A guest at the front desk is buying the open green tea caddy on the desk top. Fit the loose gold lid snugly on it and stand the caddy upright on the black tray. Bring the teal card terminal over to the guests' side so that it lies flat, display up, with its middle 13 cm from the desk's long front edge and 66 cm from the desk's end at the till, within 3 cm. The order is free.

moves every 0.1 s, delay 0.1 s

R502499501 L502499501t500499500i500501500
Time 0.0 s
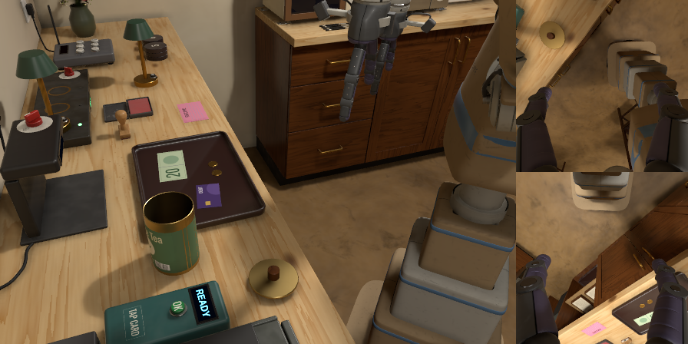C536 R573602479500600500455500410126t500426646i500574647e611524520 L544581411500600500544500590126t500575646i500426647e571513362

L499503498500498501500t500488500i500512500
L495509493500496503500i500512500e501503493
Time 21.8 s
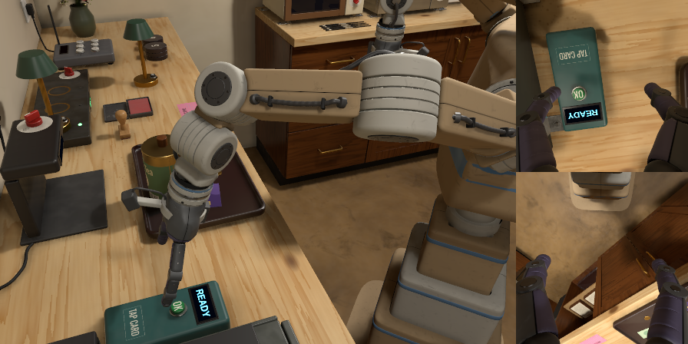C536 R573617479500600500455500410126t500426646i500574647e606544521 L465634362469595494475498597108t500563646i500438647e543558359

L502518481499495497500
L503509493499498499500
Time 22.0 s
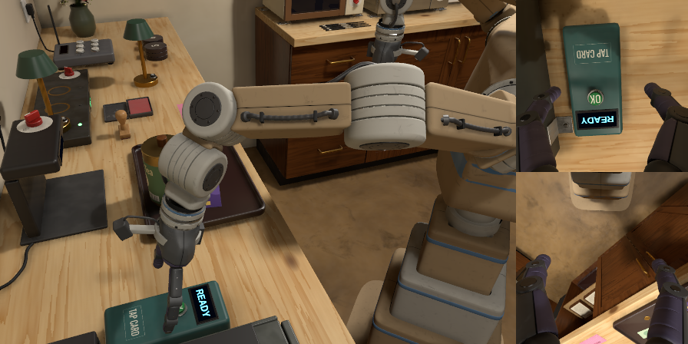C536 R573617478500600500455500410126t500426646i500574647e606544521 L465638357473596493470499596108t500563646i500438647e540561361

L503502498
hold
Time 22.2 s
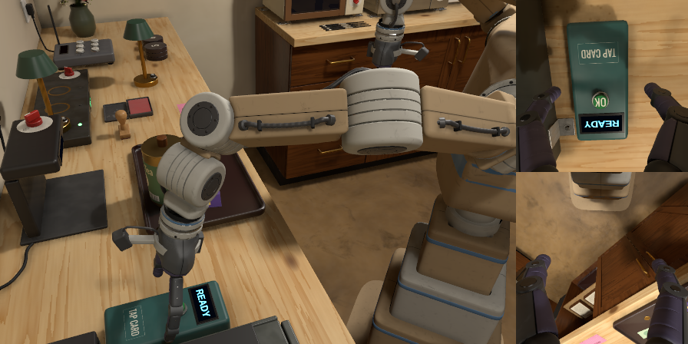C536 R573617478500600500455500410126t500426646i500574647e606544521 L465641354474596491469500595108t500563646i500438647e539563361

hold
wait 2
L502498502
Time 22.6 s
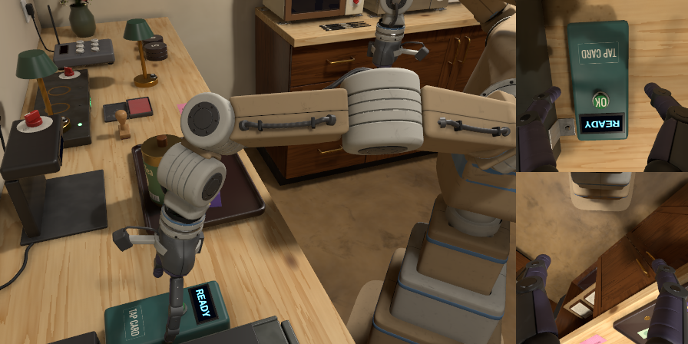C536 R573617479500600500455500410126t500426646i500574647e606544521 L465641354474596491469500595108t500563646i500438647e539563361

hold
L502498502
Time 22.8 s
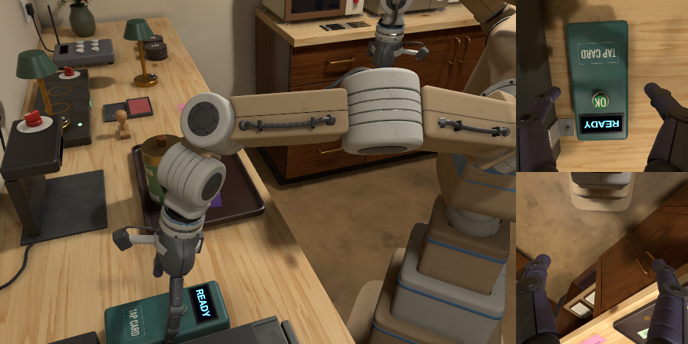C536 R573617478500600500455500410126t500426646i500574647e606544521 L465641355474596491469500595108t500563646i500438647e539563361

hold
hold
hold
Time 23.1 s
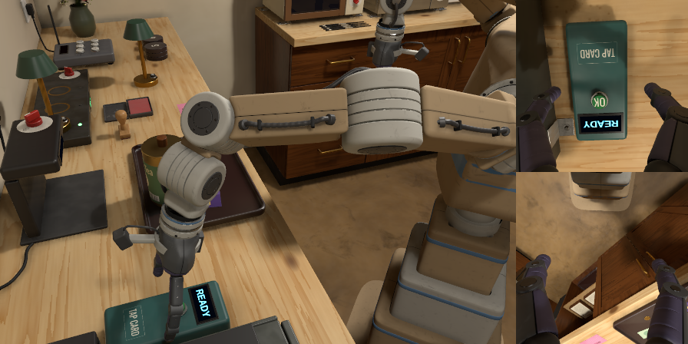C536 R573617479500600500455500410126t500426646i500574647e606544521 L465641355474596491469500595108t500563646i500438647e539563361

L503501499
L504505499
L504507498
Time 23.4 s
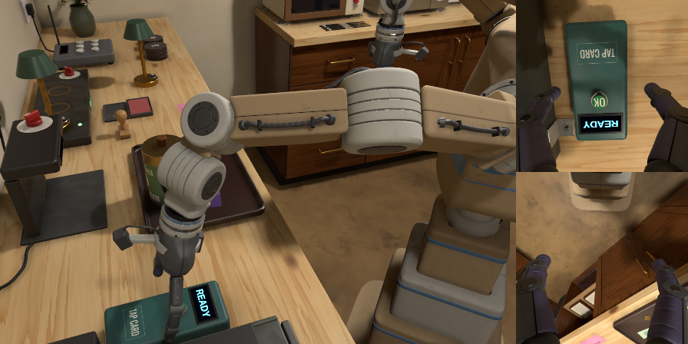C536 R573617479500600500455500410126t500426646i500574647e606544521 L465641355474596491469500595108t500563646i500438647e539563361

L503508498
L503512499
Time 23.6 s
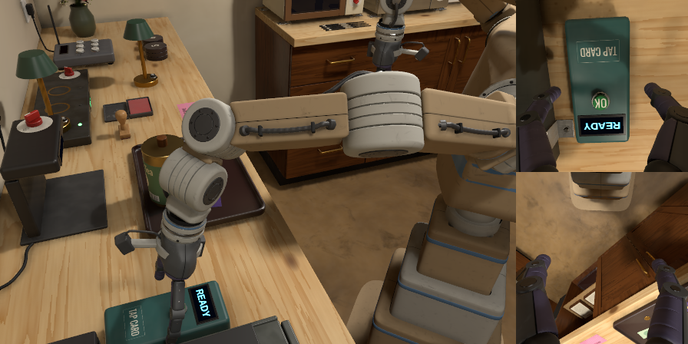C536 R573617479500600500455500410126t500426646i500574647e606544521 L466643354474596491469500595108t500563646i500438647e539564360

L503516500
L502518500
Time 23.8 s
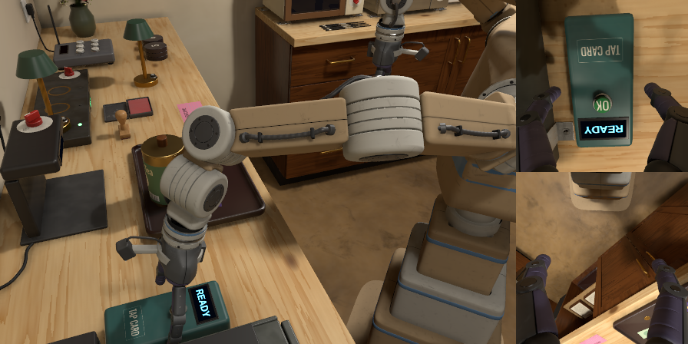C536 R573617478500600500455500410126t500426646i500574647e606544521 L466646354474596491469500595108t500563646i500438647e539565359

L502516500
L502509501
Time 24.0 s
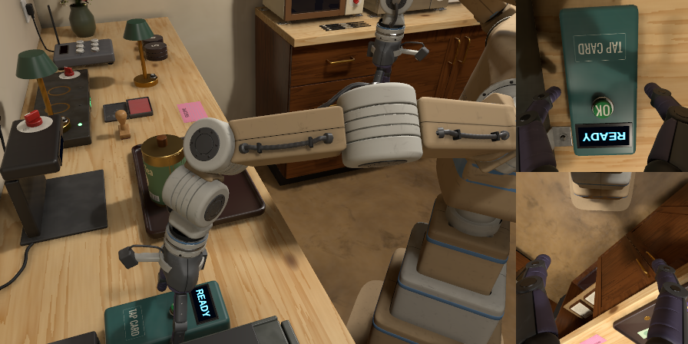C536 R573617479500600500455500410126t500426646i500574647e606544521 L466650354474596491469500595108t500563646i500438647e539567359

hold
hold
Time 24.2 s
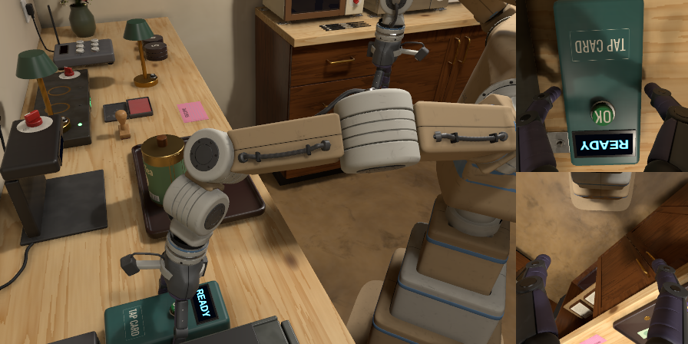C536 R573617478500600500455500410126t500426646i500574647e606544521 L466653354474596491469500595108t500563646i500438647e538568359

Lt500493500i500505500
Lt500487500i500511500
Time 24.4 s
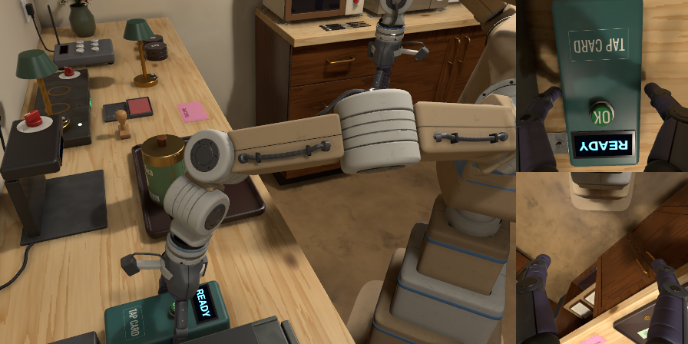C536 R573617479500600500455500410126t500426646i500574647e606544521 L466653354474596491469500595108t500563646i500438647e538568359

Li500511500
Lt500493500i500511500
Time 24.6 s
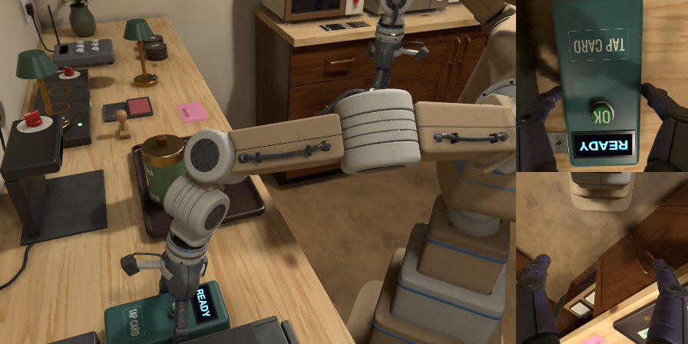C536 R573617479500600500455500410126t500426646i500574647e606544521 L466653354474596491469500595092t500554646i500445647e538568359

Lt500503500i500511500
Lt500496501i500516500
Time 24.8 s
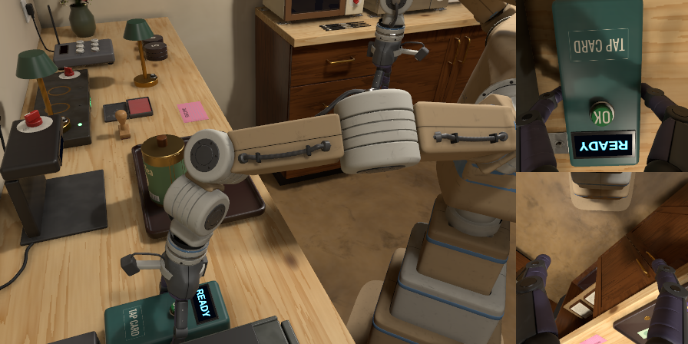C536 R573617479500600500455500410126t500426646i500574647e606544521 L466653354474596491469500595087t500552646i500448647e538568359

Lt500482500i500533496
Lt500468497i500545490
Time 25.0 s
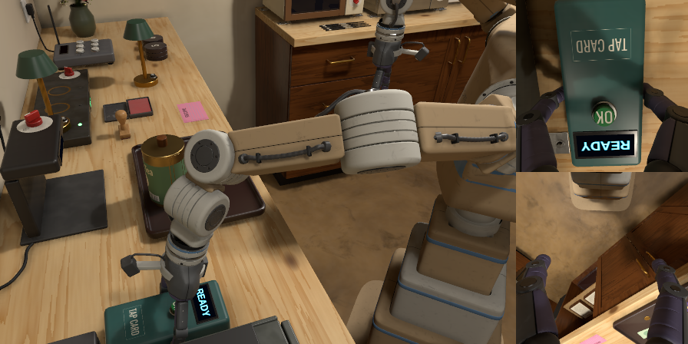C536 R573617478500600500455500410126t500426646i500574647e606544521 L466653354474596491469500595085t500554647i500451647e539568359

L502498501
Lt500464494i500549487
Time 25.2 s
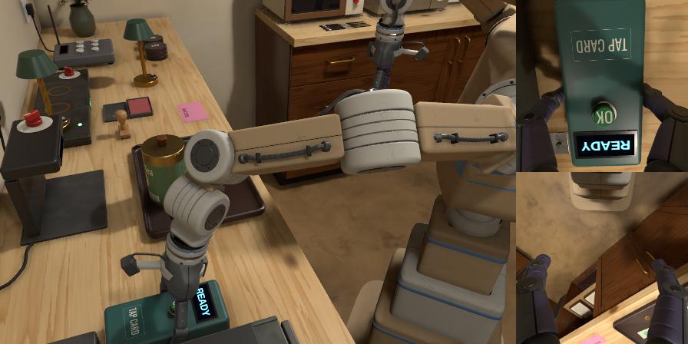C536 R573617479500600500455500410126t500426646i500574647e606544521 L466653354474596491469500595083t500552646i500452647e538568359

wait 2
Lt500466495
hold
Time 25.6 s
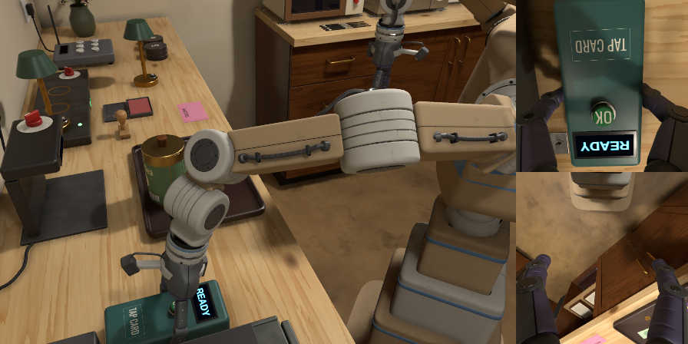C536 R573617479500600500455500410126t500426646i500574647e606544521 L466653354474596491469500595083t500551646i500452647e538568359

hold
hold
L503497499
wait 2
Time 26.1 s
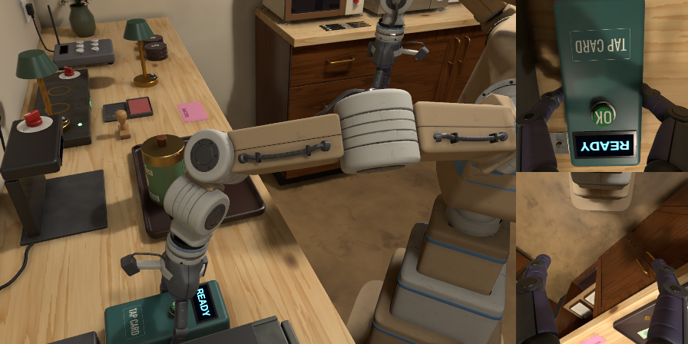C536 R573617479500600500455500410126t500426646i500574647e606544521 L466653354474596491469500595083t500551646i500452647e539568359

hold
L505489503
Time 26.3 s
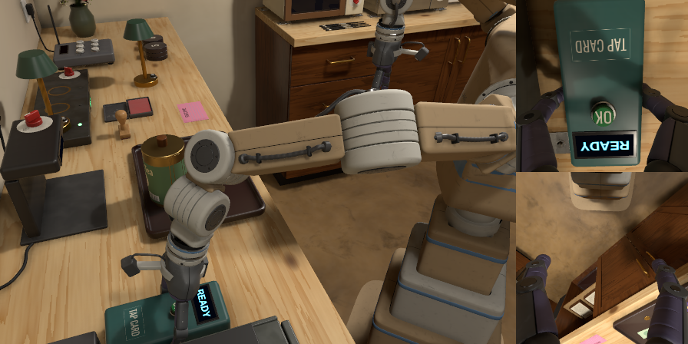C536 R573617478500600500455500410126t500426646i500574647e606544521 L466653354474596491469500595083t500551646i500452647e539568358

L510482507
L522478518
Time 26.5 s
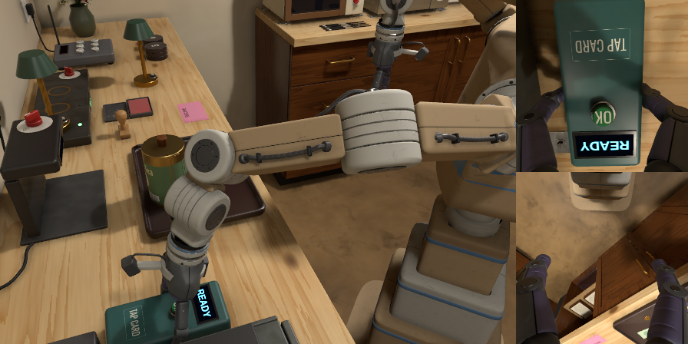C536 R573617478500600500455500410126t500426646i500574647e606544521 L467652354474596491469500595083t500551646i500451647e539568358

L535480528e516489481
L543486534e517493479
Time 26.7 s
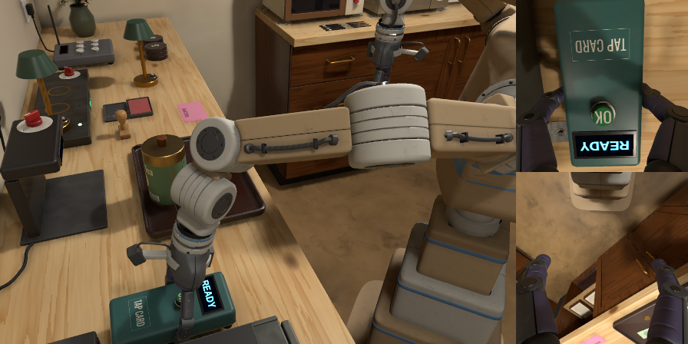C536 R573617478500600500455500410126t500426646i500574647e606544522 L470648356474596491469500595083t500551646i500451647e542564355

L546492536
L545498535501500499500
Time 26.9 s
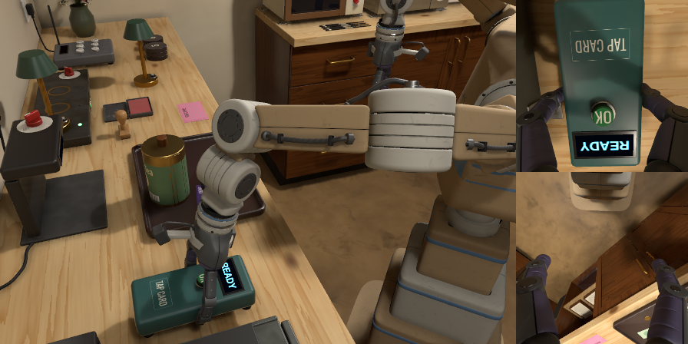C536 R573617479500600500455500410126t500426646i500574647e606544522 L479646363473596491469500595083t500551646i500451647e546563350

L542500534
L532503526
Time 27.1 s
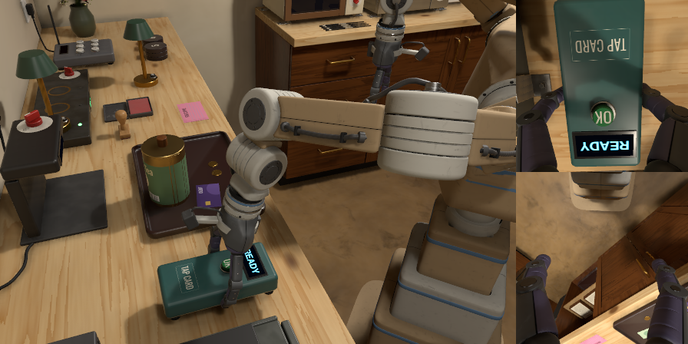C536 R573617479500600500455500410126t500426646i500574647e606544522 L488645371473596491469500595083t500551646i500451647e549562347

L522505517
L512503509
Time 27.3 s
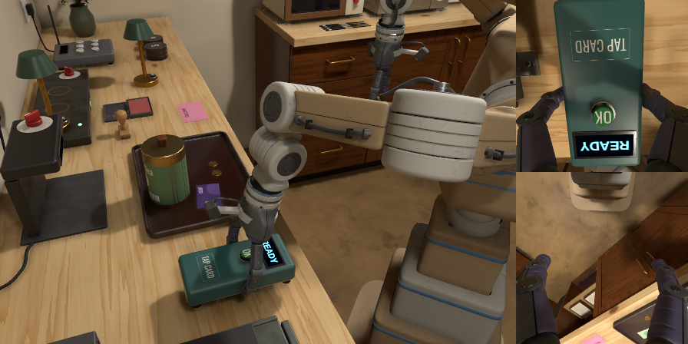C536 R573617479500600500455500410126t500426646i500574647e606544521 L495646376473596491469500595083t500551646i500451647e549561347

hold
hold
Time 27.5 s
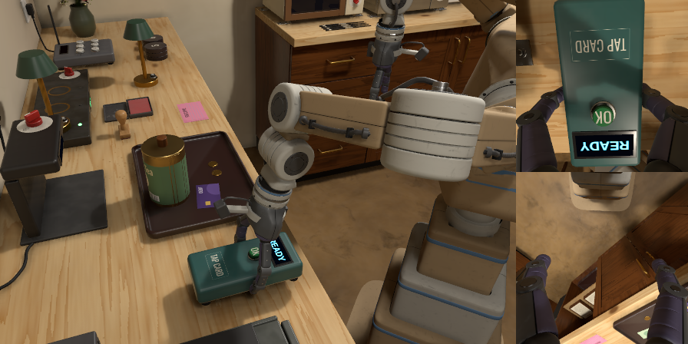C536 R573617479500600500455500410126t500426646i500574647e606544521 L497648378474596491469500595083t500551646i500451647e549561347

hold
hold
hold
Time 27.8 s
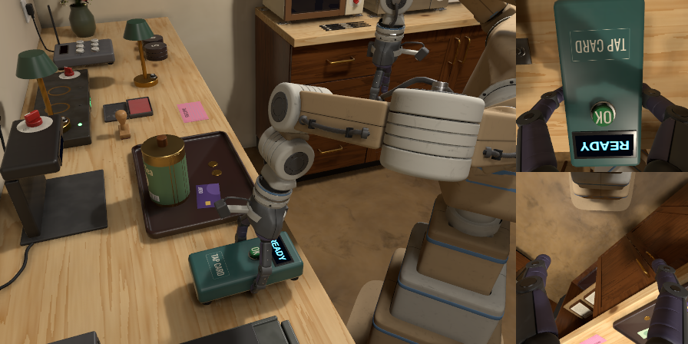C536 R573617478500600500455500410126t500426646i500574647e606544521 L497648378474596492469500595083t500551646i500451647e549561347

L501498501
L501498502
hold
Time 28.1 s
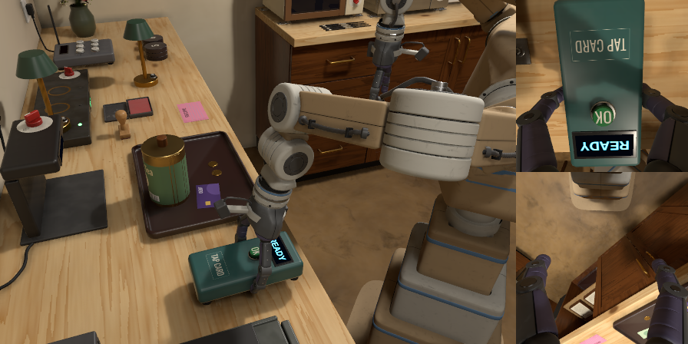C536 R573617478500600500455500410126t500426646i500574647e606544521 L497648378474596492469500595083t500551646i500451647e549561347

hold
hold
L502504499
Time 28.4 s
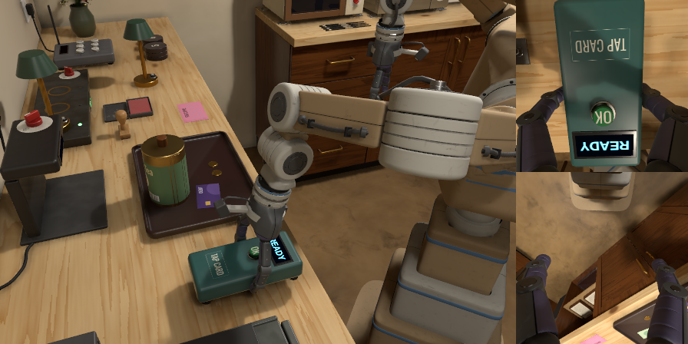C536 R573617479500600500455500410126t500426646i500574647e606544521 L497648379474596492469500595083t500551646i500451647e549561347

L503510498
L503511498
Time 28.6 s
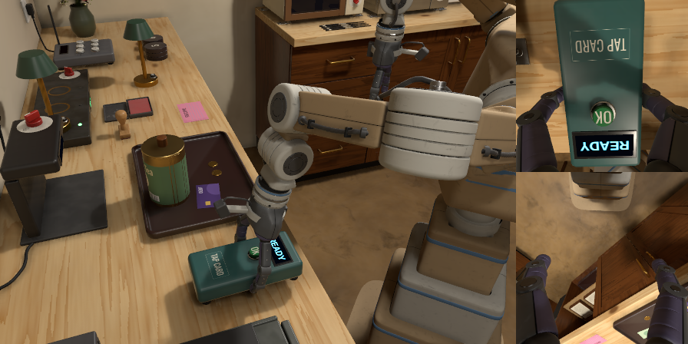C536 R573617479500600500455500410126t500426646i500574647e606544521 L497649379474596492469500595083t500551646i500451647e548562347

L502508500t500475498i500539493
Lt500491500i500514500
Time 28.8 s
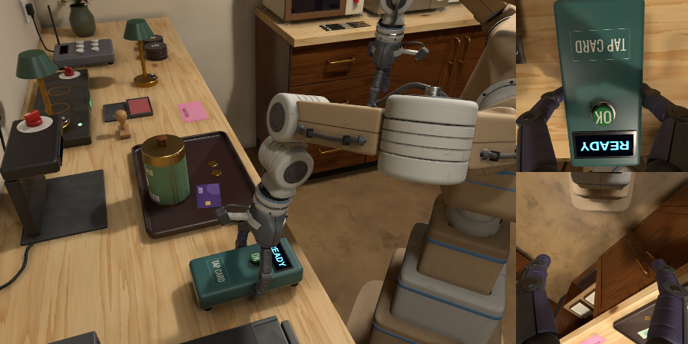C536 R573617478500600500455500410126t500426646i500574647e606544521 L497652378474596492469500595083t500551646i500451647e548563347

Lt500501500i500499500
L502498500t500503500i500497500
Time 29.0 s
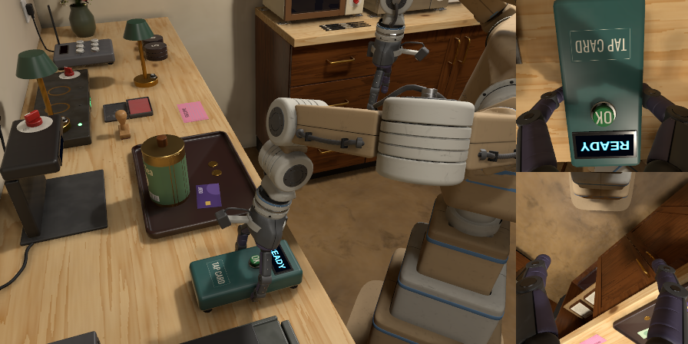C536 R573617479500600500455500410126t500426646i500574647e606544521 L497653378474596492469500595084t500552646i500451647e548563347

Lt500504500i500495500
Lt500512500i500487500
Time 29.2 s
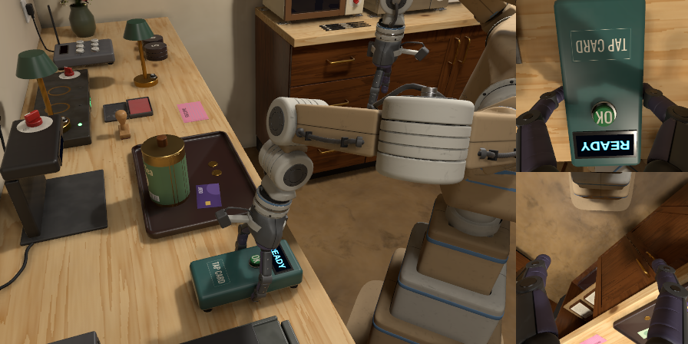C536 R573617479500600500455500410126t500426646i500574647e606544521 L497653378474596492469500595088t500554646i500449647e548563347

Lt500510500i500489500
Lt500505500i500493500
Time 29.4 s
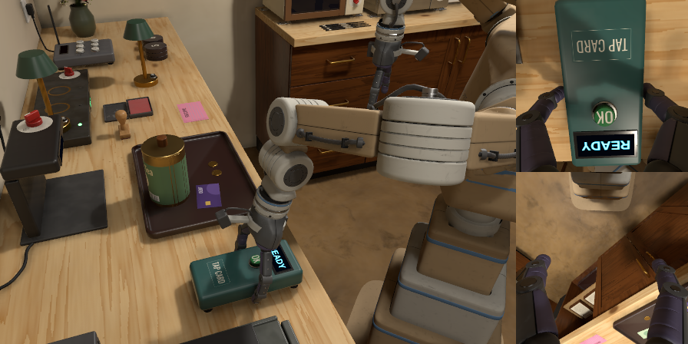C536 R573617478500600500455500410126t500426646i500574647e606544521 L497653378474596492469500595097t500559646i500445647e548563347

Lt500499500
L501497500
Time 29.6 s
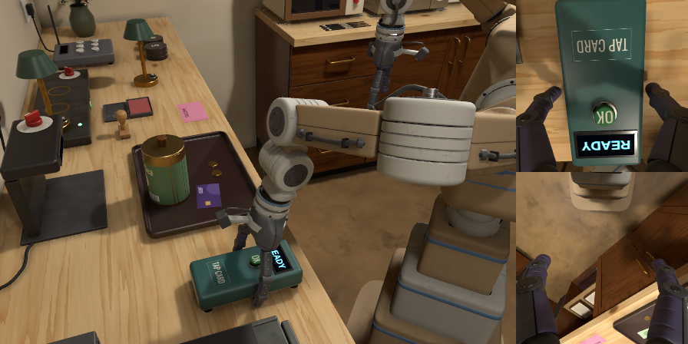C536 R573617478500600500455500410126t500426646i500574647e606544521 L497653378474596492469500595109t500564646i500438647e548563347

L501490500
L502481501
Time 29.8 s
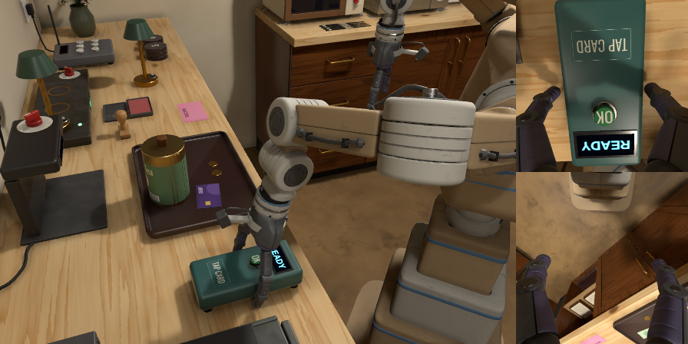C536 R573617479500600500455500410126t500426646i500574647e606544521 L497653378474596492469500595109t500563646i500438647e548563347

L502469501
L501458501500501500500e510474506
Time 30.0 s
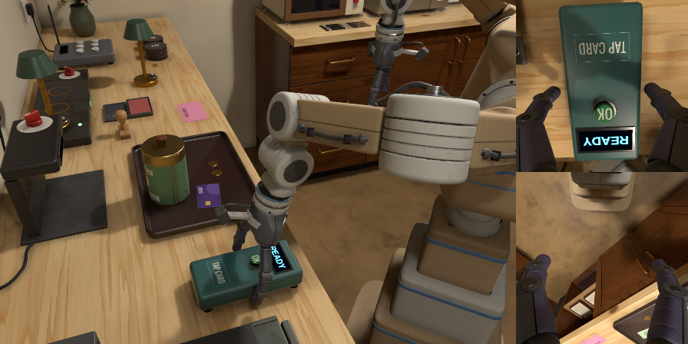C536 R573617478500600500455500410126t500426646i500574647e606544521 L497650378474596492469499595108t500563646i500438647e549562347

L501452501e513466511
L501453501499500500500e515465513
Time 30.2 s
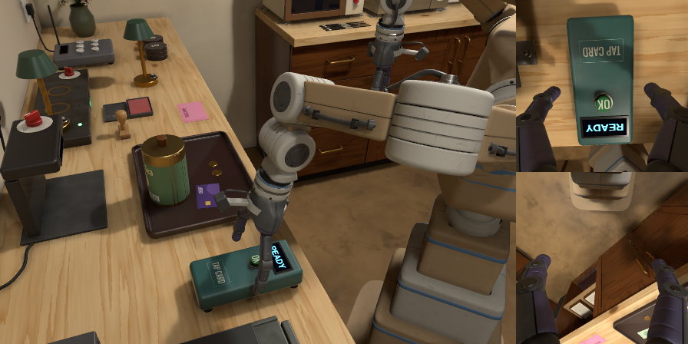C536 R573617478500600500455500410126t500426646i500574647e606544521 L497642378474596492469499595108t500563646i500438647e551557347

L502462501e511474511
L501474500
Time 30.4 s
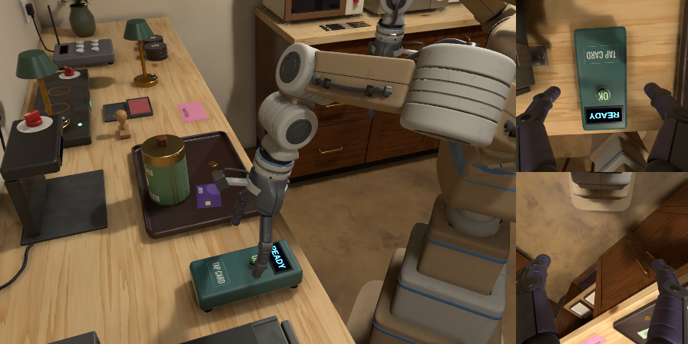C536 R573617479500600500455500410126t500426646i500574647e606544521 L497632378474596492470499595108t500563646i500438647e555550349

L501487500
hold
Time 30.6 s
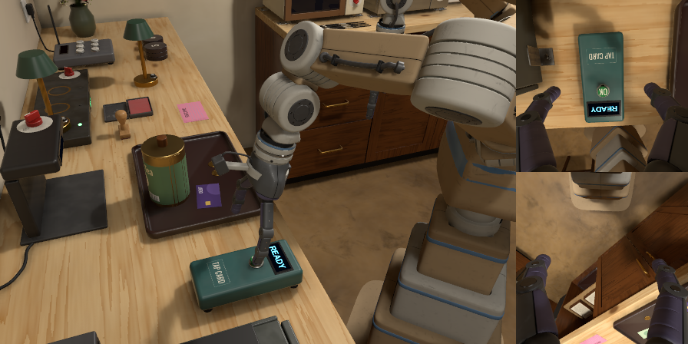C536 R573617479500600500455500410126t500426646i500574647e606544521 L497627378474596492469500595108t500563646i500438647e556546351

hold
hold
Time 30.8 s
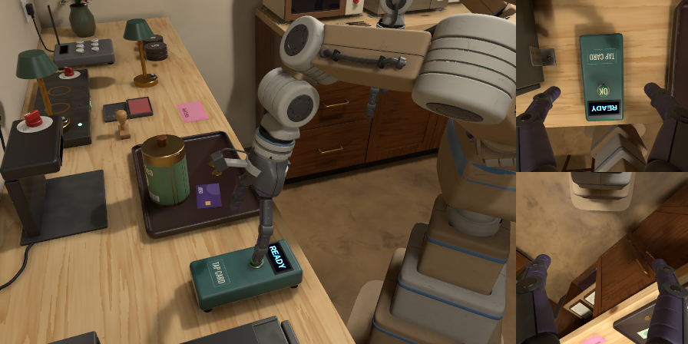C536 R573617478500600500455500410126t500426646i500574647e606544521 L497626378474596492469500595108t500563646i500438647e556546351

hold
hold
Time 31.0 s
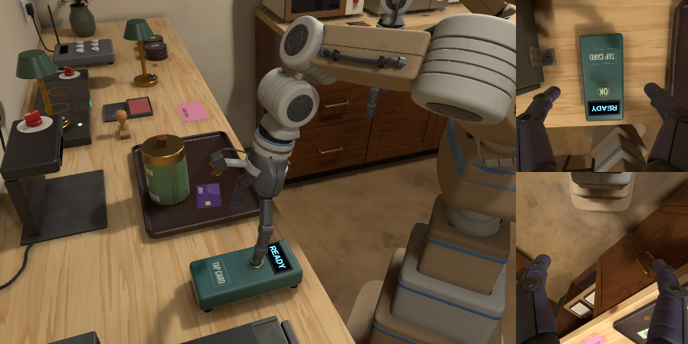C536 R573617478500600500455500410126t500426646i500574647e606544521 L497626378474596492469500595108t500563646i500438647e556546351

hold
hold
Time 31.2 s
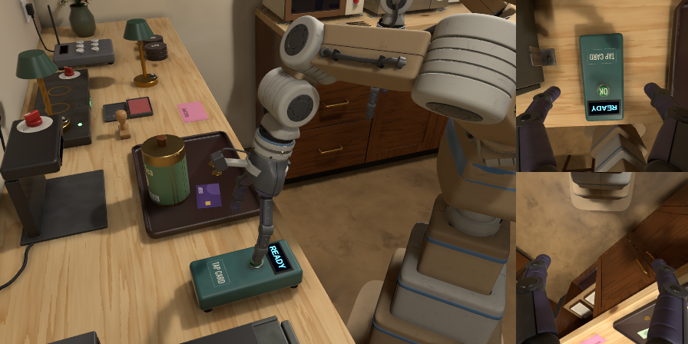C536 R573617479500600500455500410126t500426646i500574647e606544521 L497626378474596492469500595108t500563646i500438647e556546351

hold
hold
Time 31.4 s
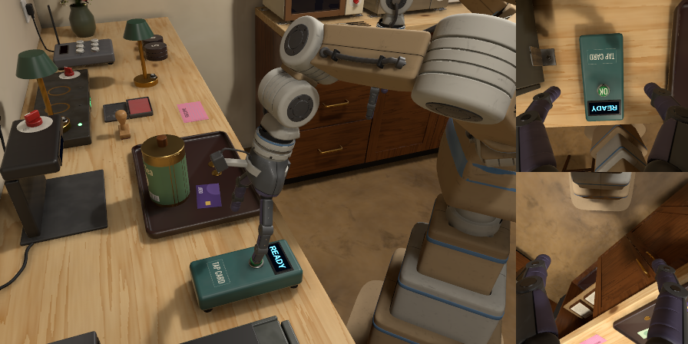C536 R573617479500600500455500410126t500426646i500574647e606544521 L497626378474596492469500595108t500563646i500438647e556546351

done
